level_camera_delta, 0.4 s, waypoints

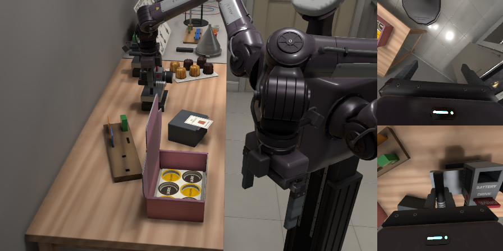R -129 746 1530, 5 100 -2, 8 2 100, 19. L 154 518 593, 0 100 0, 50 0 -87, 110. Base. Camera 886, 1 52 85, 100 -2 0

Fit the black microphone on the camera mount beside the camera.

R501510500500500500492 L500500500500500500500 B500500500
